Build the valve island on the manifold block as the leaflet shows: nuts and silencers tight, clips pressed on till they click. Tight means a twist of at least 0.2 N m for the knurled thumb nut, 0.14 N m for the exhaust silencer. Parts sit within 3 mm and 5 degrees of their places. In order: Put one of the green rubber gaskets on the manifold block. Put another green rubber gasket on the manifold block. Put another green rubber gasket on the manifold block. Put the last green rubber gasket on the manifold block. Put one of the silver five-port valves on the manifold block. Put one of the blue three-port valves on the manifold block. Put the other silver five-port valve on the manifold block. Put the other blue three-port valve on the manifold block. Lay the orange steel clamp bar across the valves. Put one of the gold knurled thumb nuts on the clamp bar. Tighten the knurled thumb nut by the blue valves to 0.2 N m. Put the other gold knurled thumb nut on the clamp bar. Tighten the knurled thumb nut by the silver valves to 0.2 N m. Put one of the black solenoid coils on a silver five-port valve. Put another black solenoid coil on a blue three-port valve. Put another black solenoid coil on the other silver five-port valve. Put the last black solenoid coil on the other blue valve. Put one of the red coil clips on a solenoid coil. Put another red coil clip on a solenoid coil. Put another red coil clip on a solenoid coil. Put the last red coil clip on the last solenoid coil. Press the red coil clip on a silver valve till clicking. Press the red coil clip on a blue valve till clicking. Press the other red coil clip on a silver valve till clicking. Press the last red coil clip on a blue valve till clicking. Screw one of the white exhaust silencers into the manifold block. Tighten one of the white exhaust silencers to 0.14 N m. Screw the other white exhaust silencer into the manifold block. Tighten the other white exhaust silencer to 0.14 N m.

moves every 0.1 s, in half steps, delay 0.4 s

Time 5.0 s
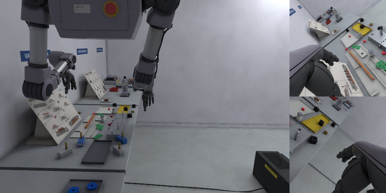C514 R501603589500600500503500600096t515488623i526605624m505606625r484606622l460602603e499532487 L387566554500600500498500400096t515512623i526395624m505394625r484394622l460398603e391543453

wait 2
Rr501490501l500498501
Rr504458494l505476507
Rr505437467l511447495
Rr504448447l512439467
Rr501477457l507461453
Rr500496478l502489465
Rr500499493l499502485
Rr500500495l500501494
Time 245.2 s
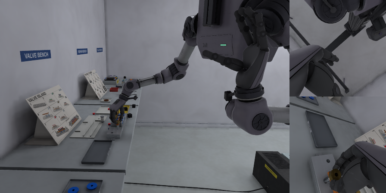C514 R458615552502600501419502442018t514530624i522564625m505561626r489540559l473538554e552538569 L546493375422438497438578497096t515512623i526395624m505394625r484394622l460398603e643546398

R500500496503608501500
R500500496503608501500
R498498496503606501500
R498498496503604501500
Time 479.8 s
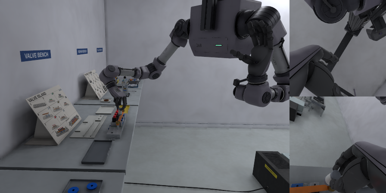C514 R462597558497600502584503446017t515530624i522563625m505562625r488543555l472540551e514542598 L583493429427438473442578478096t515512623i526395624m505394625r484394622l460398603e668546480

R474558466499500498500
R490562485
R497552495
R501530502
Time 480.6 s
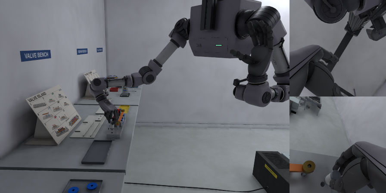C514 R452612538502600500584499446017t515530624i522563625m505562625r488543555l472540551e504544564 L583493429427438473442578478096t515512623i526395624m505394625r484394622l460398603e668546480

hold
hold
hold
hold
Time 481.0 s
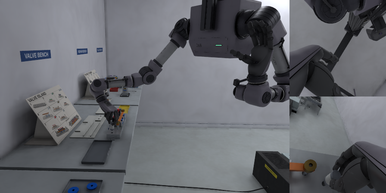C514 R451612538500600500584500446017t515530624i522563625m505562625r488543555l472540551e504544563 L583493429426438473442578478096t515512623i526395624m505394625r484394622l460398603e668546480

R498500501
Rt503519494m500492497
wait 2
R498508501
R496514502502498499500
R496514502
R497512499
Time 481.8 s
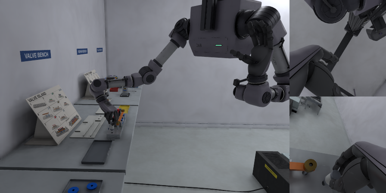C514 R451612538500600500584500446017t515531624i522564625m505562625r488543555l472540551e504544563 L583493429426438473442578478096t515512623i526395624m505394625r484394622l460398603e668546480

R500508500
hold
hold
R500502500499500498500
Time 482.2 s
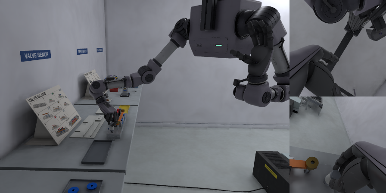C514 R451615539501600501584500446017t516531624i522564625m505562625r488543555l472540551e502543561 L583493429427438473442578478096t515512623i526395624m505394625r484394622l460398603e668546480

R500506500
hold
hold
hold
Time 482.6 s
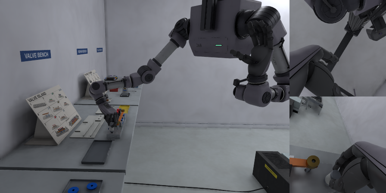C514 R451616539501600501584500446017t516531624i522564625m505562625r488543555l472540551e502543560 L583493429426438473442578478096t515512623i526395624m505394625r484394622l460398603e668546480

R500500500500506500500
R500500500498514501500
R500500500499522503500
R502500499501530502500
R500500500501546502500
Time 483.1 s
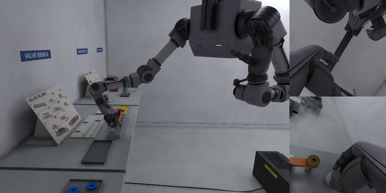C514 R451616538502600500584499446017t516531624i522564625m505562625r488543555l472540551e501542560 L583493429426438473442578478096t515512623i526395624m505394625r484394622l460398603e668546480

R500500500500562500500
R500502500498580501500
R500502500498598501500
R500500500500604500500
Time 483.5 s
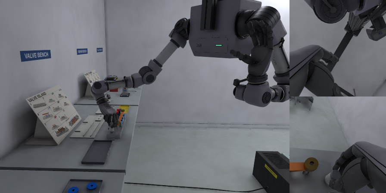C514 R451616538501600500575500434017t516531624i522564625m505562625r488543555l472540551e504545565 L583493429426438473442578478096t515512623i526395624m505394625r484394622l460398603e668546480

R500500500500606500500
R500502500499604503500
R500502500500602504500
R500500500499604503500
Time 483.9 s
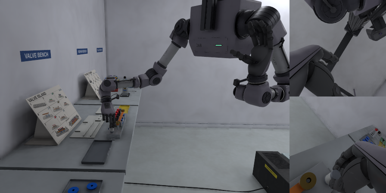C514 R451616539501600501525501403017t516531624i522564625m505562625r488543555l472540551e516550582 L583493429426438473442578478096t515512623i526395624m505394625r484394622l460398603e668546480

R499500498501606502500
R499500498504604503500
R499500498504604503500
R497500499504604503500
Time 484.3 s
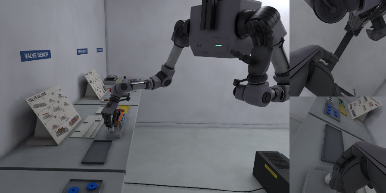C514 R451616539501600501449501414017t516531624i522564625m505562625r488543555l472540551e534554591 L583493429426438473442578478096t515512623i526395624m505394625r484394622l460398603e668546480

R497500499503604501500
R497500499503606501500
R497500499504602500500
R497500499504606500500
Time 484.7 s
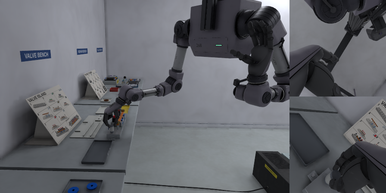C514 R451616539501600499403501477017t516531624i522564625m505562625r488543555l472540551e548561578 L583493429427438473442578478096t515512623i526395624m505394625r484394622l460398603e668546480

R497500499504604500500
R497500499504604500500
R497500499504606498500
R498498501502604499500
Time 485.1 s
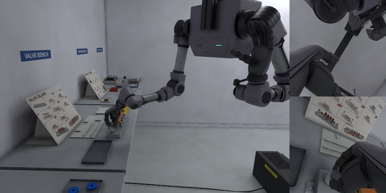C514 R451616538501600498415502552017t516530624i522563625m505561625r488543555l472540551e547562559 L583493429427438473442578478096t515512623i526395624m505394625r484394622l460398603e668546481

R498498501502602499500
R498498501503602496500
R498498501503600496500
R498498501501584497500
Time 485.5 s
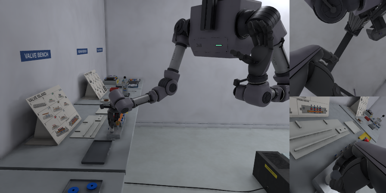C514 R451617538500600499479501598017t515530624i522563625m505562625r488543555l472540551e531557545 L583493429426438473442578478096t515512623i526395624m505394625r484394622l460398603e668546480

R498498501499564498500
R500498500499534498500
hold
hold
